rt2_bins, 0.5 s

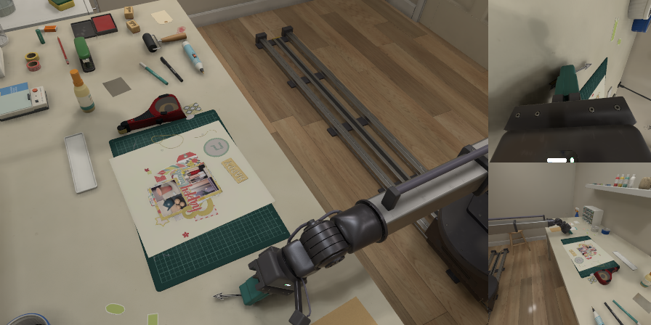R 1050 20 15, 73 -10 -68, 67 -9 74, 0. Base. Camera 1183 285 749, -27 -59 -76, -91 41 0

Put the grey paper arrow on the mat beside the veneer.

0 91 128 127 128 129 139 255 128 128 128
